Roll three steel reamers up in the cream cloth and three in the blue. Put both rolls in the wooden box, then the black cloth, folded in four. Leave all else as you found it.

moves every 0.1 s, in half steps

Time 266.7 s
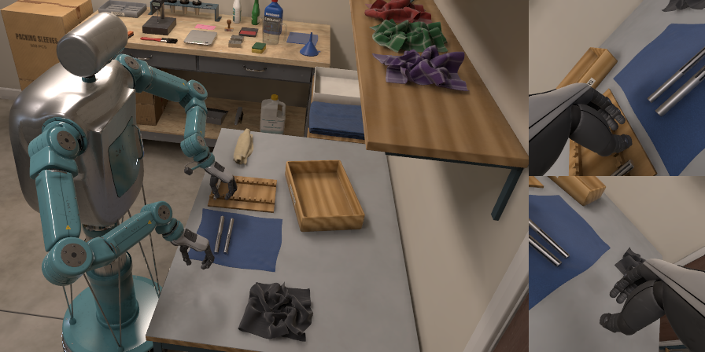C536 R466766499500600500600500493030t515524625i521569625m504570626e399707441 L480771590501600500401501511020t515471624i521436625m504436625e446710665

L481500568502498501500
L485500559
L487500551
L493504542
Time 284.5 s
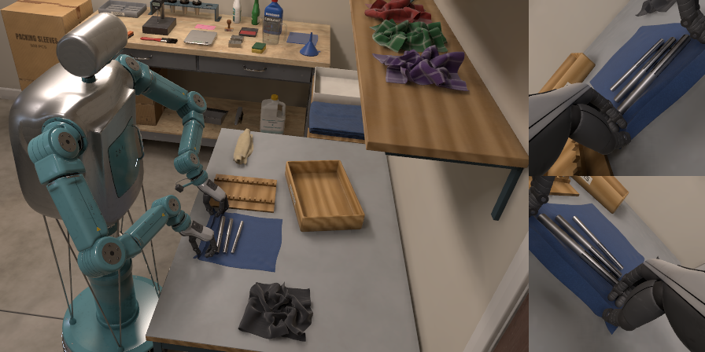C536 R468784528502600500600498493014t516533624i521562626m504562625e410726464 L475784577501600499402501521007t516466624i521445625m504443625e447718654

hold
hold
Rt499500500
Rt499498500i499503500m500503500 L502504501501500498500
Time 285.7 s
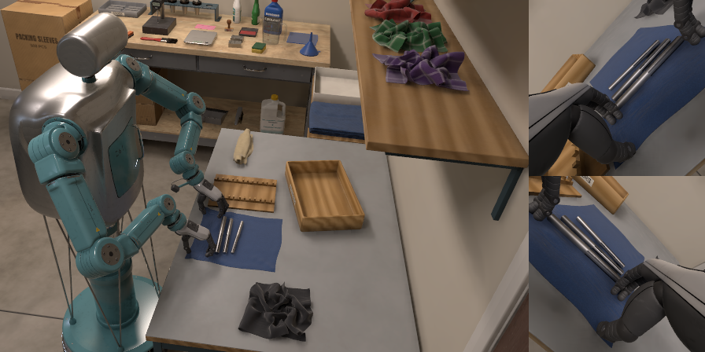C536 R464784529503600500600497492046t515514623i521575626m504575625e409726463 L471784577503600499402503521044t515483624i521424625m504424625e445719654

R489504503499500502500t501516499i499494498m500496499 L490502501
R492502502t502519498i499491498m500495499 L493502500501500503500t500502501
R497500501501500510500t500499501i500503501m500502501 L496502502503500511500t501494500i500503500m500501500
R497498501502500520500t500491502 L497498501505500519500t501488499i500506499m500503499
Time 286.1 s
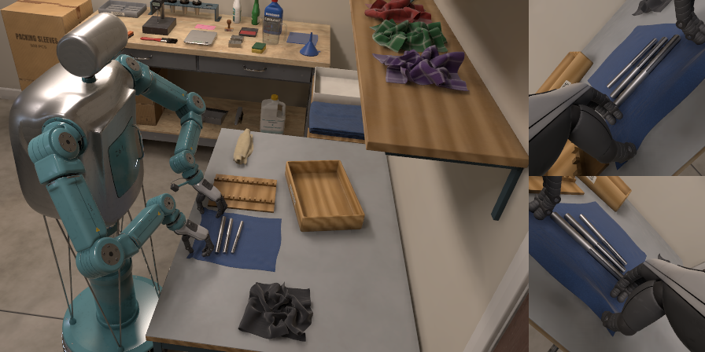C536 R463784529497600500600503492032t515525624i521571625m504572625e409726463 L470784577498600501402498521042t515482624i521426625m504425625e445719654

R494496501501500517500 L493498500504500517500t501484497i500509498m500505499
R490500501t500496500 L490500501502500508500t499502500i500499500m500500501
R487502502500500500500m500501500 L489500503500500500500m500498501
R487504502500500493500 L489502503498500492500i500494501m500497501
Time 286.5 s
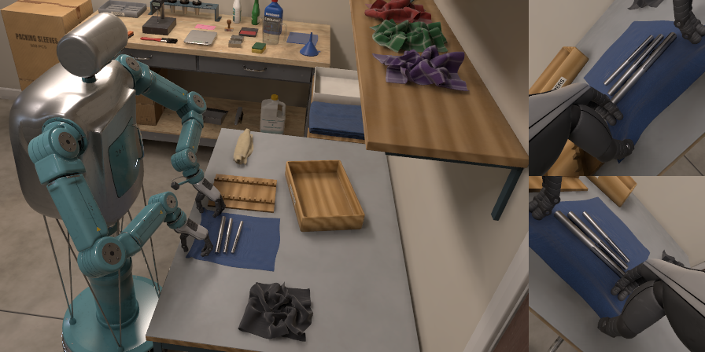C536 R461783529493600500599507492042t515518624i521575626m504576625e410726464 L468783578493600502402493521038t515479624i521426625m504425625e446718654

R492506502498500487500 L492506502497500486500
R494508501498500485500 L494508501497500486500
R496506500500500488500 L496506500497500489500e494504501
R497506501500500493500 L497506501498500492500
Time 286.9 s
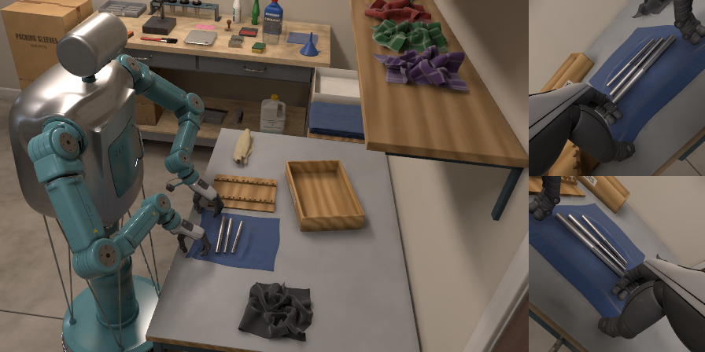C536 R460784529503600500600497492042t515519624i521575626m504576625e407727463 L467784578503600499402503521041t514481624i521425625m504424626e444720655

Lt501500501
hold
Rt500500501m500499500 L500506500m500501500
hold
L500506500500500500500t501503500i500498500m500498499
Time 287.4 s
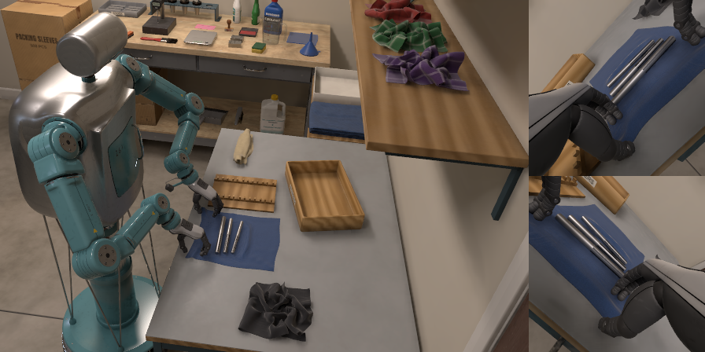C536 R460784529503600500600497492041t515519624i521575626m504575625e407727463 L467784578503600499402503521040t514480624i521425625m504425626e444720655

L503504499502500508500t502505500m500498500
L506500499504500517500i500498500
L501498498503500514500t501505500
Lt499501500m500499500
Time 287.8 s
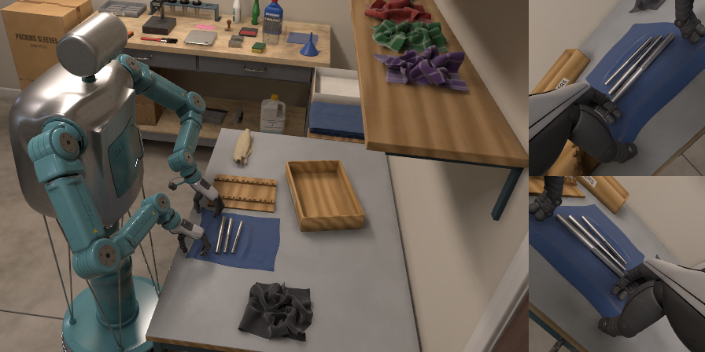C536 R460784529503600500600497492041t515519625i521575626m504575625e407727463 L467784578495600501402495521046t516485624i521423625m504424625e445718655

Rt501500500 L497504501500500496500t499499500m500499500
L497506501497500489500m500499500
L497506501496500488500
L497504501496500491500
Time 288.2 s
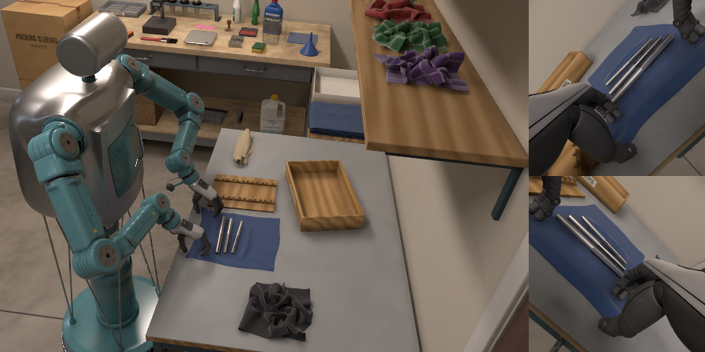C536 R460784529503600500600497492041t515519624i521575626m504575625e407727463 L467784578501600500402501521046t515484624i521423625m504423625e444720655

L498504499
Rt501499500
hold
L502504501501500498500
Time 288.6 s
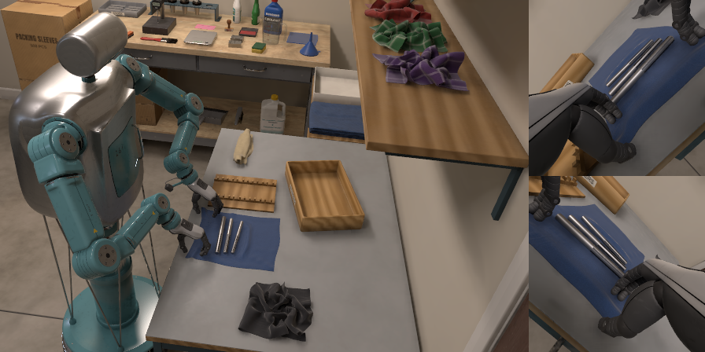C536 R460784529503600500600497492041t515519624i521575626m504575625e407727463 L466784578503600499402503521046t515483624i521423625m504422625e444720655

hold
Rt501502500i500497500m500498500 Lt500498500i500502500m500502500
R501506498t500504500i500494500m500495500 L503506499t500495500i500505500m500505500
R504506498i500494500 L507506500
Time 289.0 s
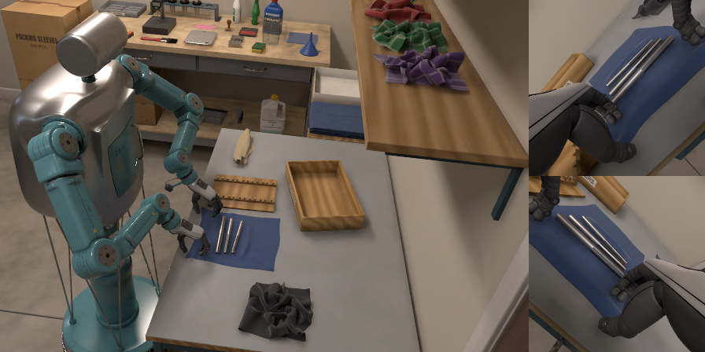C536 R460784529503600500600497492037t515519624i521571626m504571625e407727463 L466784577503600499402503521043t515483624i521426625m504426625e444720655

R508506498499500497500t500504500i500494500m500495500 L509506501i500505500m500505500
R511506497t500505500i500494500m500495500 L512506500i500505500m500505500
R509506496i500494500m500495500 L512506500499500497500t500495500i500505500m500505500
R509506496t500506500i500494500m500495500 L512506500i500505500m500505500
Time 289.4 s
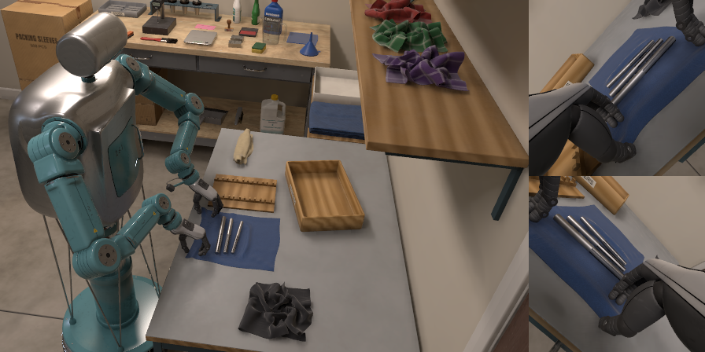C536 R461784529503600500600497493029t515520625i521564626m504565625e407727463 L468784577503600499402503522036t514483624i521432625m504432625e444720655

R509506496499500497500t500506500i500494500m500495500 L511506502t501494500i500505500m500505500
R509506496t500507500i500494500m500495500 L511506502t501494500i500505500m500505500
R509506496499500497500t500507500i500494500m500495500 L512506500500498496500t501493500i500505500m500505500
R509508496t500508499i500494499m500495500 L512506500t500493500i500505500m500505500
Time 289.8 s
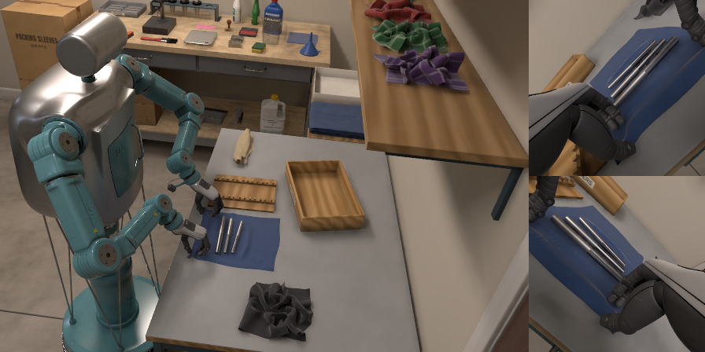C536 R463784529504600500600496493018t515525625i521556626m504559625e407727463 L469784577504600499402504521028t515481625i521438625m504438625e444720655

R509508496499500497500t500508499i500493499m500495500 L511506502t500492500i500505500m500505500
R509508496t500508499i500494500m500495500 L511506502500500496500t500492499i500505500m500505500
R509506496499500494500t500507500m500495500 L512508500t500491499i500505500m500505500
R508506495t500506500i500495499m500495500 L512508500t500492500i500505500m500505500
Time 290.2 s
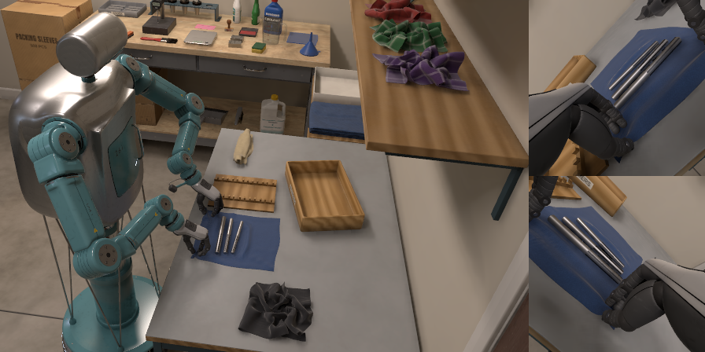C536 R464784529506600500600494493007t515530625i521551626m504554625e407727463 L470784577505600499402505521018t515476625i521444626m504444625e444720655

Rt500506500m500495500 L511506502500500496500t500493500i500506500m500505500
Rt500507500m500495500 Lt500492500i500506500m500505500
Rt500508500m500496500 L506508501499500497500t500491500i500506499m500505500
R504508498t500509499 Lt500491499i500505498m500505499
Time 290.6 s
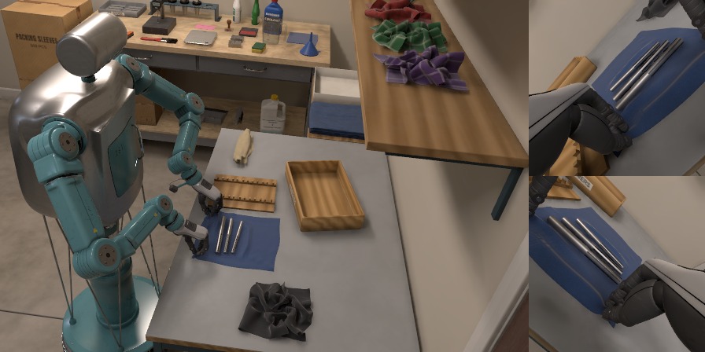C536 R464783529507600500600493493000t515534626i521548625m504548626e407727463 L471784577506600498403506521004t515469625i521452625m504451626e444720655

Rt500510499 Lt500491499i500503499m500504500
Lt500490499
Rt501513496i499494498m500496498
Rt502519494i498490496m500494497 L503508502t500491499
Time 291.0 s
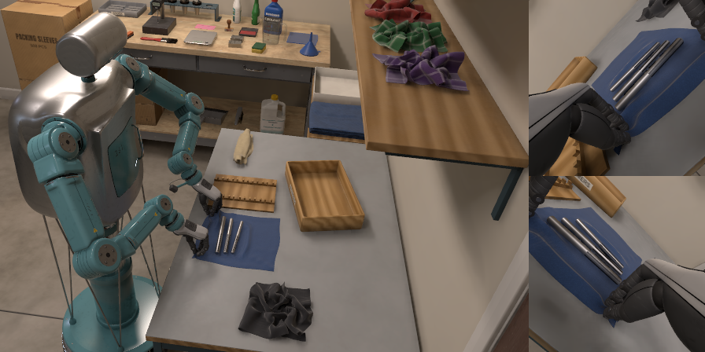C536 R464783529507600500600493493000t515536626i522549625m504548626e407727463 L471784577506600498403506521000t515465626i521451625m504453626e444720655

Rt502522492i498487495m501493496 Lt501492498m500502499
Lt501486496i499507498m500504498
L503508502499500497500t502483494i499509496m500505497
R499506497497500486500t502513495i500496498m499502499e492504497 L501506503498500485500t501491496i500501499m500497499e494506501
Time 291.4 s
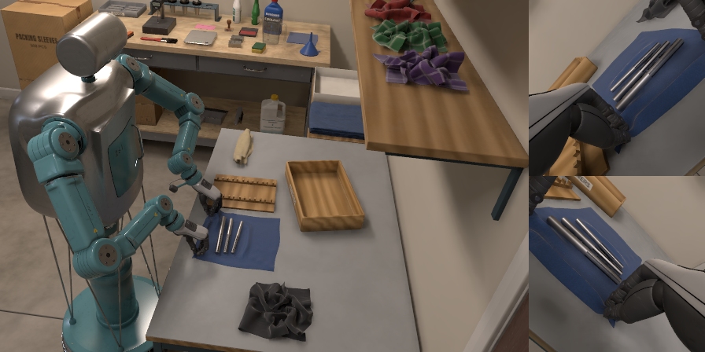C536 R464783529508600500599492493000t515536626i521549625m505548626e407727463 L472783577508600498403508521000t515465626i521452625m504454625e444720655

R497504498496500472500t501494499i501517503m499515501 L498504503495500474500t500507499i500483502m500486500
R497504498498500473500t500481499i500524501m499525500 L498504503494498475500t500519499i500470501m500470500
R497502498499500483500t500477500i499525500m500526500 L498502503496498483500t500523500i500472500m500475501
R496502500499500490500t500474499i499517498m500516499 L496502502499500490500t500524500i500482499m500485500
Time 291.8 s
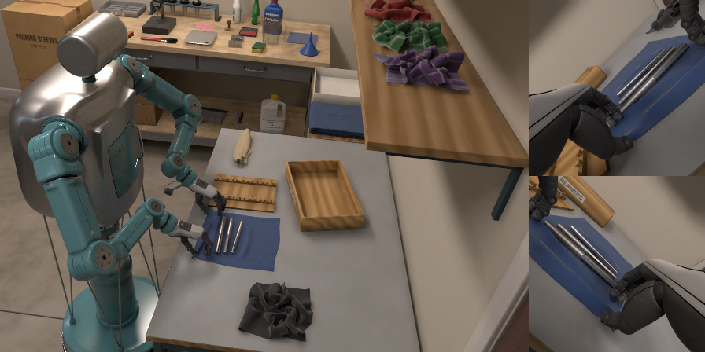C536 R464783528524597498597476493033t515525624i521573626m504574626e404729463 L472783577523597495405523520036t515476624i521424626m504426626e441722656

R494504501499500494500t500478499i500509499m500509499 L494504501500500493500t500520499i500493499m500492499
R494506501499500494500t500480499 L493506503499500494500t500518499m500496499
R493506500499500494500t500484500 L492506502499500494500t500515500
R491506499 L493506503t499513500
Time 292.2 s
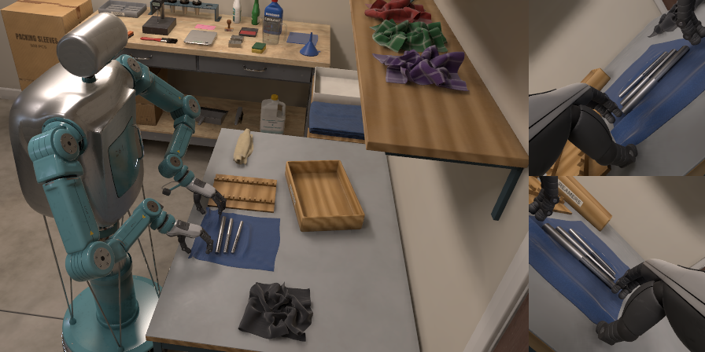C536 R464782529527596498596473493051t516513623i521579625m504579625e402729463 L471782578526596494406527520050t516486623i521420625m504421625e440723656

R494506499499500497500t499489500 L494506501
R494508499 L494506501501500498500
R494508499499500502500t499492500 L494506501t499509501
R496508500500500504500t498493501 L494506501502502504500t499508501
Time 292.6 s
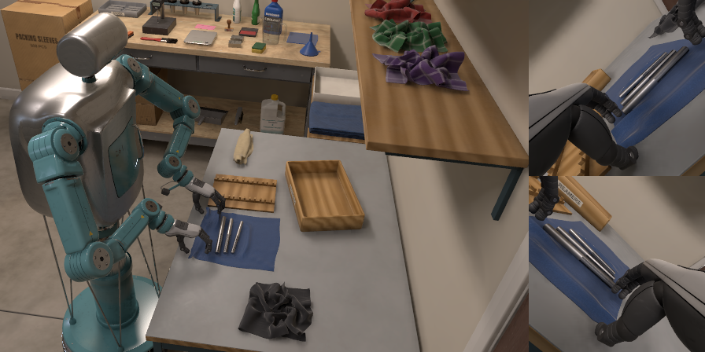C536 R463782528527596498596472493054t516511623i521579625m504580625e402729463 L471782578527596494406528520053t516489623i521420625m504421625e440723656

R498506499500500507500t498494501 L496508502502502508500t499507501
R498506499500500507500t498495501 L499508502502500508500t499506501
R498506499500500507500 L501506503503500507500
R501506498500500507500t499497500 L502506501503500507500t498505500
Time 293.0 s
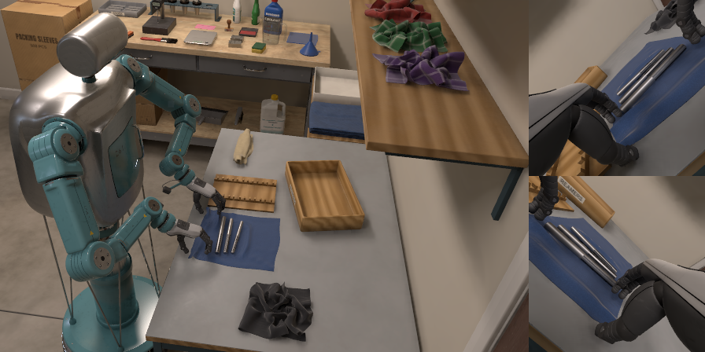C536 R463782528522598499597478493054t515510624i521579625m504580625e403729462 L470782578521598495405521521054t516489625i521420625m504421625e441722657

R501506498499500509500 L502506501503500507500
R501506498499500506500t499498500 L502506501501500506500t498503500
R501506498500500504500t499499500 L501506503500500504500t498502500
Rt499500500 L501504503501500503500t499501500
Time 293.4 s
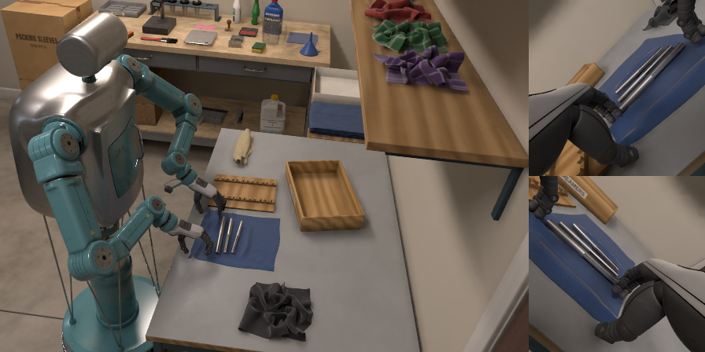C536 R463782528517599499598483492054t515510624i521579625m504580625e404728463 L470782578517599496404517521054t515489624i521420625m504421625e442721657

Rt499501500 Lt498501500
L500504500t498500500
Rt499502501 Lt498499500
Ri500498500m500498500 Lt499499500i500502500m500502500
R497504501499500502500t500508500i500492500m500493500 L497504501500500500500t500493500i500508500m500507500
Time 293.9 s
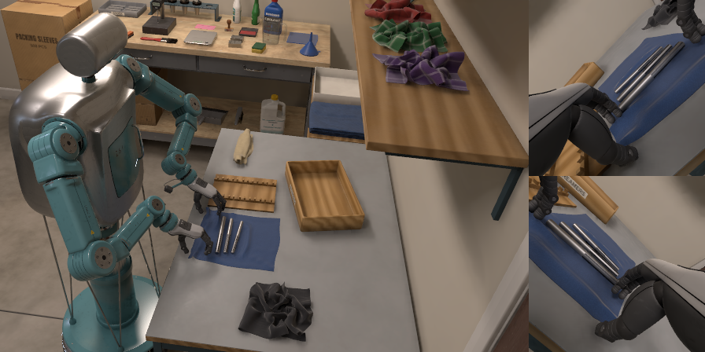C536 R463782528516599499598483492051t515512625i521578626m504578625e404728463 L470783578516599496404517521052t515488624i521422625m504422625e442721656

R494506501500500504500t500511500i500488500m500488500 L494506501501500503500t500488500i500512500m500511500
R494508501501500510500t500512500i500488500m500488501 L494508501502500508500t500488500i500512500m500511500
R497510501500500514500t500512500i500494500m500489500e514492500 L499510502505500515500t501489500i500511500m500511500e512490496
R506510499501500517500t500512500i500494500m500495500 L504510500504500517500t501489500i500505500m500504500e516486493
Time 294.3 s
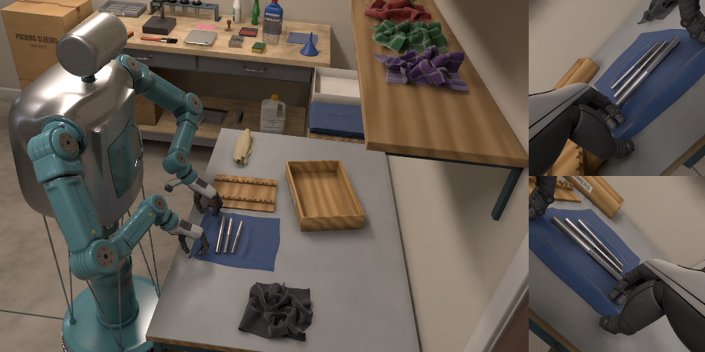C536 R461783529508600500599492493026t514524625i521565626m504564626e405728463 L468783578508600498403508521026t515477625i521436625m504436625e443720656

R509510496501500517500t501503499i500497499 L510510499504500517500t500496500i500501500m501500500
R509508496500500512500t501507498i500493498m500496499 L510508499503500511500t501495499i499504499m500502500
R509508496500500504500t501512496i499491497m500494498 L512508500501500506500t501490497i499508498m500505499
R508506498t501516496i499489497m500493498 L512506500t502484496i499511497m500507498
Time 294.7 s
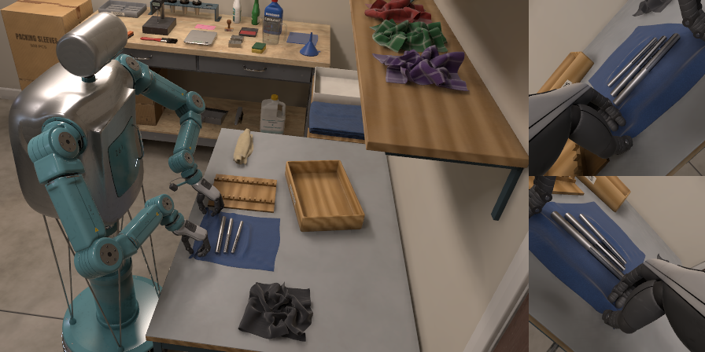C536 R462784528501600500600499493008t516534622i521556623m504558624e408726463 L470784578500600500402500521013t516469623i521442624m504440624e445718655

R508504498 L509504501t501486496i500509497
R508502498i500495499 L507502500m500503500
R506502499t500503500i500497500 L507502500t500495499i500503499m500502500
R506502499t500501500i500498500m500500501 L507502500t500496499
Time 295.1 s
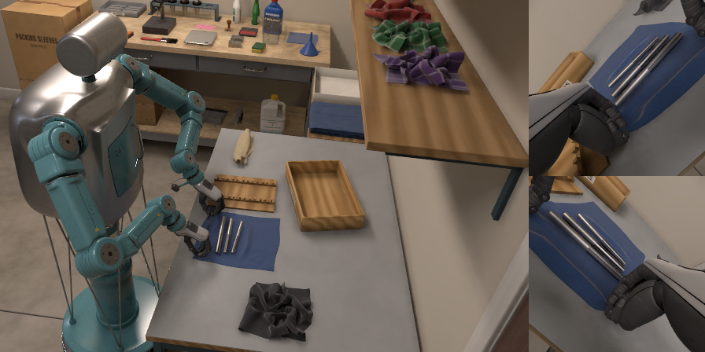C536 R464784528501600500600499493001t516538622i521553623m504555623e409726463 L471785578501600500402501521002t517462622i521447623m504444623e445718655

R506502499t500499501i500499501 L506502499t499498500i500502500m500501501
Rt500498501i500500501m500500501 Lt499500501i500501501m500500501
Rt500497501 Lt499502501i500500501
Rm500500501 Lt499502501m500499501
Rt500497501i500501501 Lt499502501i500499501m500500501
Lt499503501
hold
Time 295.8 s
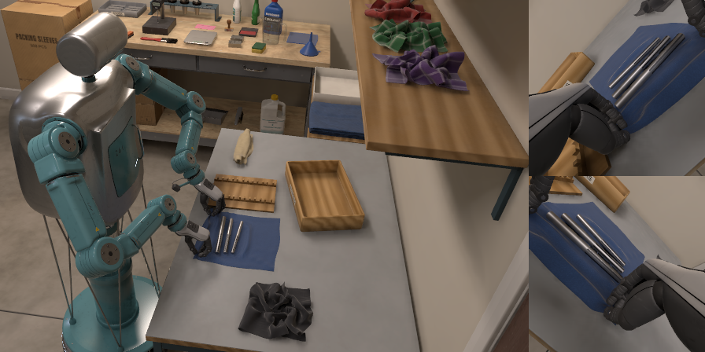C536 R464784528501600500600499493003t515535623i521552624m504554624e409726463 L472784578501600500402501521003t516464623i521447624m504445624e445718655

hold
hold
R498502499500500488500t500498501 L499502502497500489500t499503501m500499501
R498500499498500477500t500496501i501505501m500503501 L498500503496500476500t499504501i500495501m500496501
R498500499498500473500t500493501i501511501m500509501 L498498503495500474500t499507501i500489501m500491501
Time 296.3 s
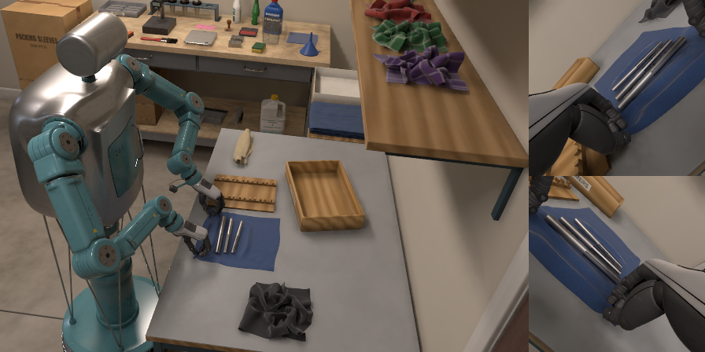C536 R465784528511599499599489493007t516534624i521555625m504556625e407727463 L472784578512599498403512521008t516466624i521444625m504443625e444719656

R501500498497500475500t500491501i500515501m500513501 L501498503494500475500t499509501i500486501m500487501
R503500499498500477500t499491500i500512500m500511500 L503500499495500478500t499509500i500489500m500490500
R503500499499500483500t499492500 L503500499496500483500t500508500
R503502499500500493500t499493500 L503502499500500493500t500507500
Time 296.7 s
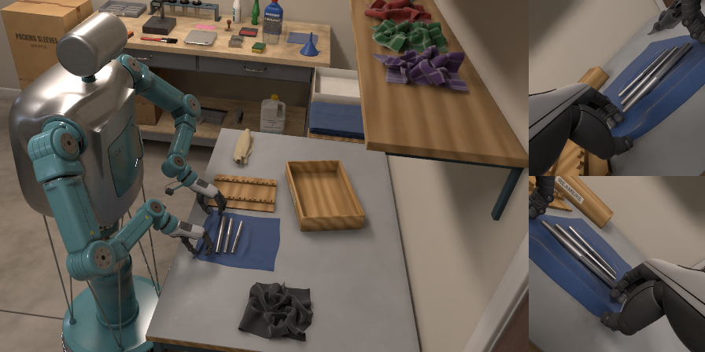C536 R466783528525597498597475493027t515527624i521569625m504569625e403729463 L473783578525597494405525520027t515474624i521432625m504431625e441722657

R506502499501500503500t499493501 L506504499501500503500t500506501m500499500
R507504500502500513500 L506504499502500513500e515490495
R506506499500500519500 L506506499505500519500t500505501
R506508499500500523500 L506508499505500522500
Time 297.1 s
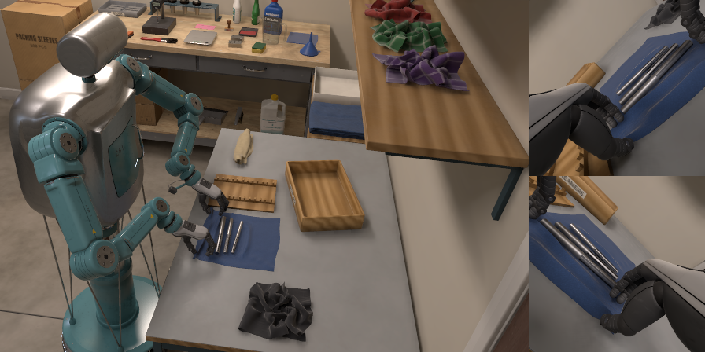C536 R466783528518598499598482493030t515524624i521569625m504569625e405728463 L474783578517598496404518521030t515476624i521431625m504431625e443720656

R504508498501500524500e525488501 L503508499505500522500
R504508498502500520500e522488502 L502508501505500519500
R503508499502500515500 L500508500504500517500
R500508500501500510500t500496501 L500508500503500511500t499503501
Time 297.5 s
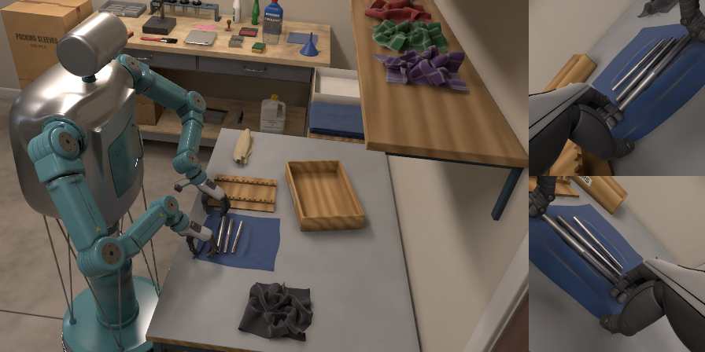C536 R467784528502600500600498493030t515524624i521569625m504569625e409726463 L474784578503600499402503521032t515478624i521431625m504431625e446718655

R498506499 Lt500498500i500501500m500501500
L497506501t500492499i500504500m500502500
Lt501488498i500506499m500503500
Lt500492498
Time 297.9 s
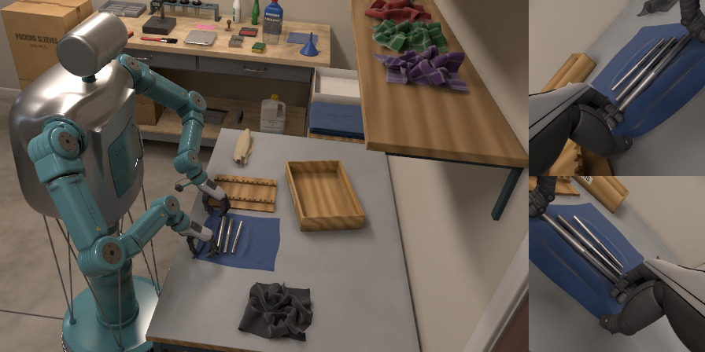C536 R467784528501600500600499493030t515524624i521569625m504569625e410726463 L475784578502600499402502521021t516470623i521434625m504433624e446718655

Lt500497499i500503499m500502500
Lt500501500i500501500
Lt500503501i500499501m500500501
Rt500497500 Lt500503501
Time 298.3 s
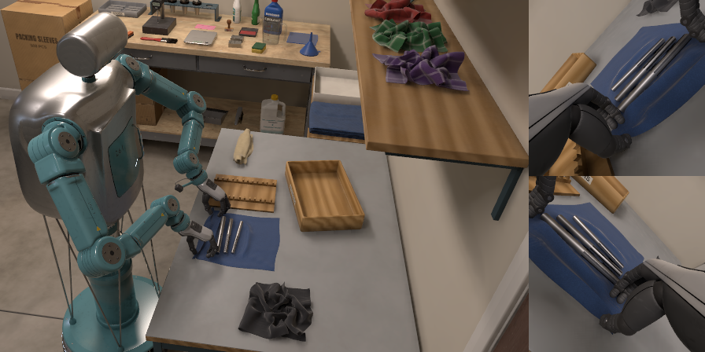C536 R467784528501600500600499493030t515524624i521569625m504569625e410726463 L474784578502600499402502521021t516470623i521436625m504434625e446718655

hold
Lm500501500
Rt500498501i500499500
R500506500t500503500i500495500m500496500 L499506502t500496499i500502499m500502500
R503506499t500504500 L502506501t500491498i500505499m500504500
R507506497t500505500i500495500m500495500 L504506500t501487497i500508498m500505499
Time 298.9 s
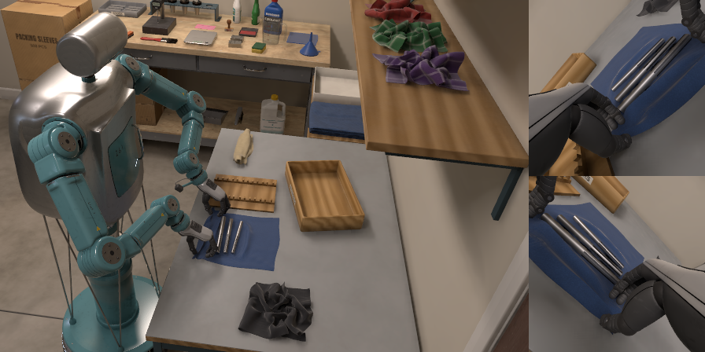C536 R467784528501600500600499493027t515524624i521566626m504566625e410726464 L475784578502600499402502521016t516468623i521438624m504436624e446718655

R507506497i500496500m500495500 L504504500m500504499
R507506497t500505500i500497500 L506504501t501492498i500505498m500504499
R509506496t500506500 L507504500i500503499m500504500
Rt500503499i500498499 L507504500t500496499
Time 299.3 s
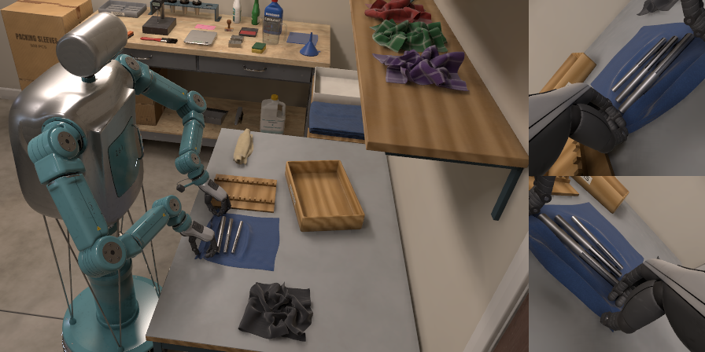C536 R468784528501600500600499493019t515527625i521562626m504562625e411725464 L476784578502600500402502521000t517458621i521445622m504440623e446718654

R507506497t500509498i500494499m500498500 Li500502500m500503500
Rt501514496i499491497m500496498 L504504500t500497499
Rt501515495i499491497m500495498 Lt499499500i500500501
Rt501509497m500497499 Lt499501501i500499501m500500501
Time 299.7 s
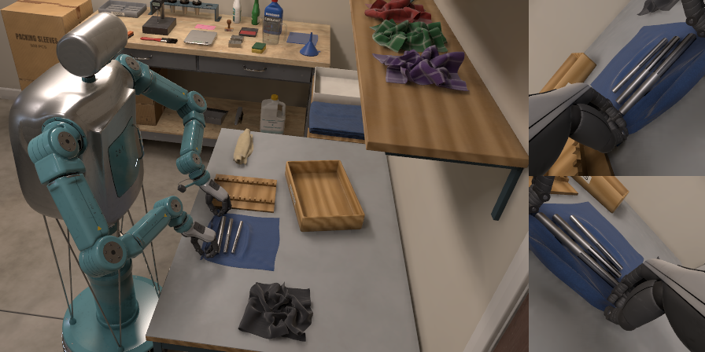C536 R469784527501600500600499493003t516538622i521554623m504558623e411725464 L477784577501600500402502521000t517459621i521446623m504443623e447717654

Rt500503500i500498500 Lt499503501i500497501
Rt500502500m500500501 Lt499505502i500496502m500499502
Rt501507498i500495498m500497499 L499504502
R501502498t501508497i500493498m500496499 Lt499505501
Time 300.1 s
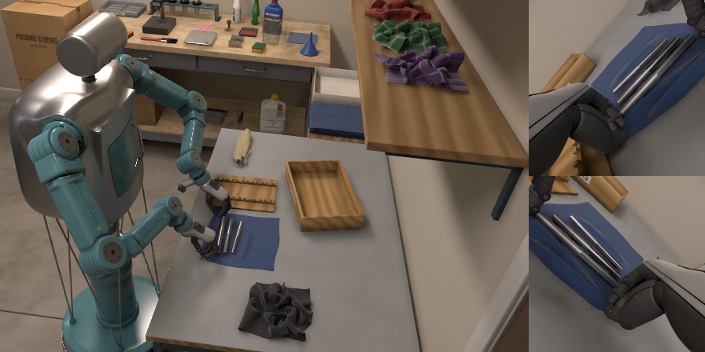C536 R469784527502600500600499493002t516539622i521554624m504557624e411725464 L477784577502600500402502521003t516461623i521443625m504443624e447717654

Lt499503501
hold
Rt501509497m500497499 Lt499502501
Ri499493497
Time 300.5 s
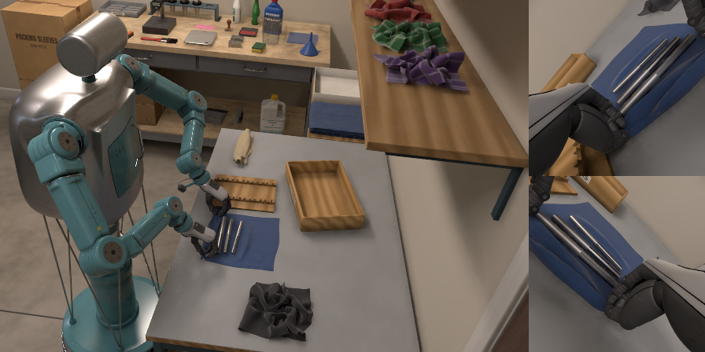C536 R469784527502600500600499493001t516539622i521553624m504556624e411725464 L477784577502600500402502521005t516462623i521443625m504443624e447717654

Rt501510497m501496499 Lt499503501
hold
hold
Rm500497499
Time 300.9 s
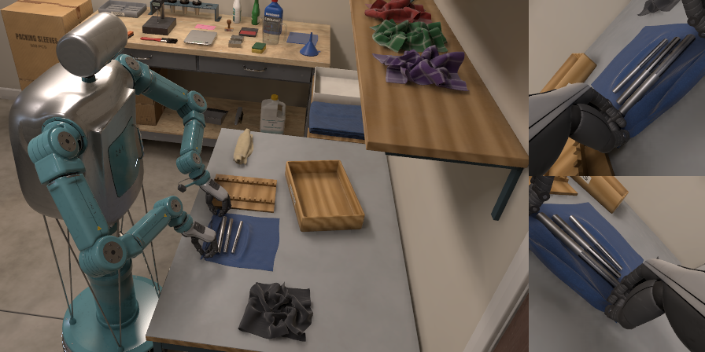C536 R469784527502600500600499493001t516539623i521554624m505555624e411725464 L477784577502600500402502521005t516463623i521443625m504443624e447717654

hold
hold
hold
R500500500 L501504503498500492500t499504501i500498501m500498501
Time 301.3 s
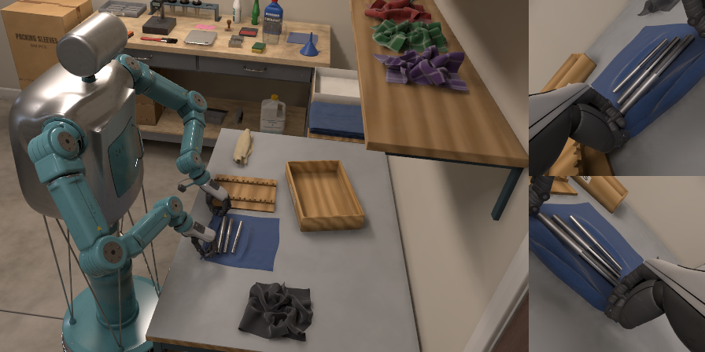C536 R469784527502600500600499493001t516539623i521554624m504555624e411725464 L477784577502600500402502521005t516463623i521443625m504443624e447717654

L502502501497500482500t499511502i501490502m500490502
R500496500 L497500501495500478500t499520501i501481501m500485501
R498494499 L492500502495500478500t499523501i500479500m500483500
R498492499 L488500504497500479500t500521500i500485499m500485500e487510506
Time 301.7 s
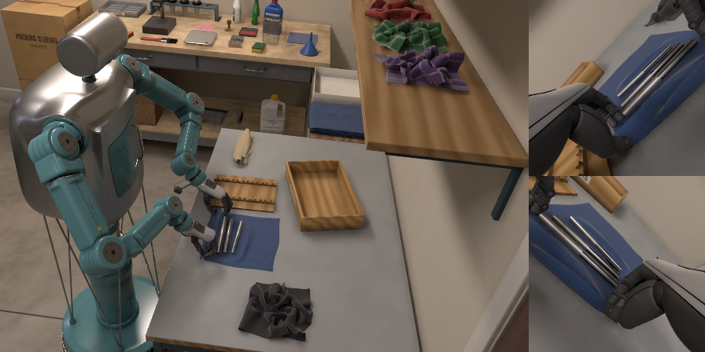C536 R469784527501600500600499493001t516539623i521554624m504555624e411725464 L477783577514599497403514521028t515473624i521429626m504431626e444720655

R497490501 L486502503497500482500t500518499i500490498m500490499
R497492501 L486504503498502485500t500515499i500497499
R497494501 L485504502497500489500t499513499m500498500
R496494500 L485506502t499512500
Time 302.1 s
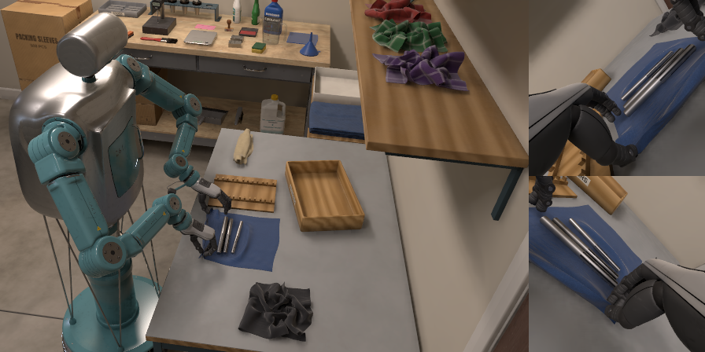C536 R469782527501600500600499493001t516539623i521554624m504555624e411725463 L475782578527596494406527520055t516488623i521417625m504419625e442721656

R496496500 L487506502500500500500
R496496500 L486508503502502504500
R494496501 L489506503503502507500
R493498503 L489506503503500507500t499506501
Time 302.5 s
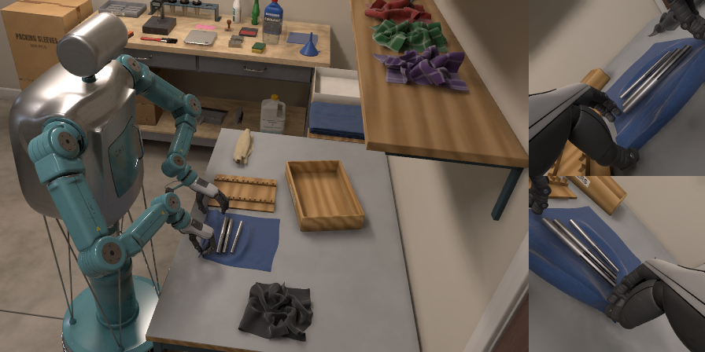C536 R468781527501600500600499493001t516539623i521554624m504555624e410725463 L473782578525597495405525521059t515492624i521418625m504418626e441721657

R493498500 L492506502501500506500
R493498500 L490506501501500506500t499503501
R494498501 L490506501501500506500t499503500
R494498501 L490506501501500506500t499502500
